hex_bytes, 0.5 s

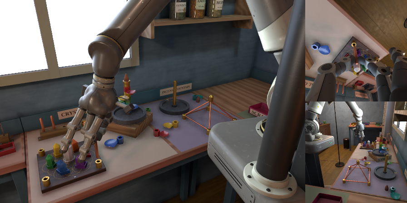R -181 386 584, -23 97 -1, -41 -10 -91, 3, tips 0 -14 175, 30 96 176, 0 13 177, -30 100 175. Camera 519, 0 42 91, 100 1 0

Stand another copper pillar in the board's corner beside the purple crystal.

82D7D491D7F7817805FFF800800800800800800800800800800800800
